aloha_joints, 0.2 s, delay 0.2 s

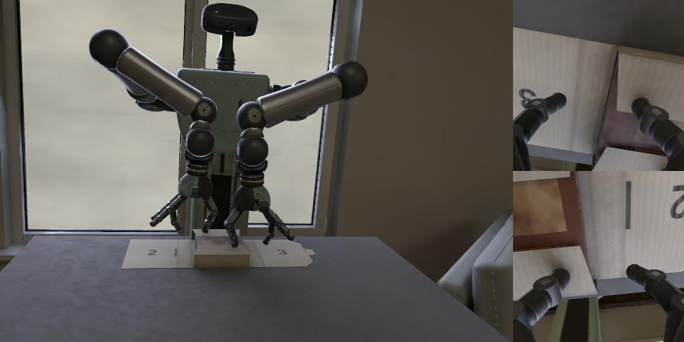R joints 111 10 -120 115 -62 9 -89, 425 -38 879, 1 -5 -100, 18 -98 5, 55, tips 0 -37 145, 23 101 130, 0 35 146, -23 101 130. L joints 106 23 -118 104 -69 11 -86, 495 124 878, -3 5 -100, 26 -96 -6, 64, tips 0 42 144, 23 -100 132, 0 -39 146, -23 -102 129. Torso joints 703. Base. Camera 1494 110 1255, -98 1 -19, 0 100 7
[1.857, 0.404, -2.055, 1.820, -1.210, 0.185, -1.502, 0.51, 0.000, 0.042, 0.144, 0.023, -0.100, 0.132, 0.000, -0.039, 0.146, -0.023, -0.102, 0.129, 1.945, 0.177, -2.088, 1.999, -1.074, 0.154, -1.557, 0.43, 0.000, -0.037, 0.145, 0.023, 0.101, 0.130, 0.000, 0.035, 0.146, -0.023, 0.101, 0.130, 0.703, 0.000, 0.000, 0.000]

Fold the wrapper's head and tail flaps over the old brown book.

[1.765, 0.491, -1.941, 1.763, -1.250, 0.322, -1.029, 0.50, 0.000, 0.041, 0.145, 0.023, -0.103, 0.129, 0.000, -0.039, 0.146, -0.023, -0.103, 0.130, 1.945, 0.174, -2.088, 1.998, -1.075, 0.154, -1.556, 0.16, 0.000, -0.020, 0.145, 0.023, 0.103, 0.129, 0.000, 0.017, 0.146, -0.023, 0.103, 0.129, 0.703, 0.000, 0.000, 0.000]
